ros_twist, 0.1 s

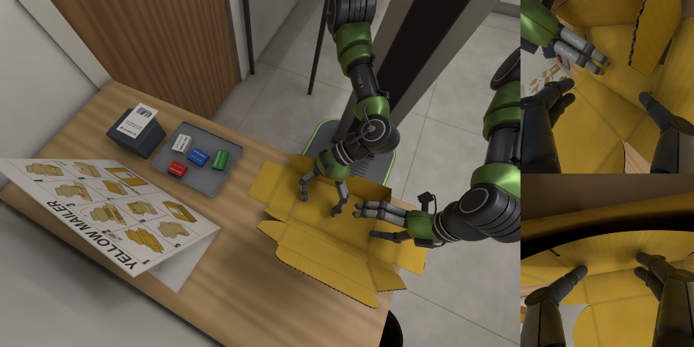R 536 -53 21, 62 9 -78, -4 100 9, 67, tips 0 -37 144, 12 48 146, -12 47 147. L 543 74 71, 15 -76 -63, 6 64 -77, 91, tips 0 55 145, 12 -54 146, -12 -54 146. Base. Camera 772 -70 670, -34 -24 -91, -49 87 -5

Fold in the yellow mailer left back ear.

right_twist: {linear: {x: 0.000, y: 0.000, z: 0.000}, angular: {x: 0.00, y: 0.00, z: 0.00}}
right_gripper: {position: 0.077}
right_thumb: {thumb_x: 0.000, thumb_y: 0.000, thumb_z: 0.000}
right_index: {index_x: 0.000, index_y: 0.000, index_z: 0.000}
right_middle: {middle_x: 0.000, middle_y: 0.000, middle_z: 0.000}
left_twist: {linear: {x: 0.036, y: 0.206, z: -0.010}, angular: {x: 0.06, y: -0.07, z: 0.01}}
left_gripper: {position: 0.092}
left_thumb: {thumb_x: 0.000, thumb_y: 0.000, thumb_z: 0.000}
left_index: {index_x: 0.000, index_y: 0.000, index_z: 0.000}
left_middle: {middle_x: 0.000, middle_y: 0.000, middle_z: 0.000}
cmd_vel: {linear: {x: 0.000, y: 0.000}, angular: {z: 0.00}}
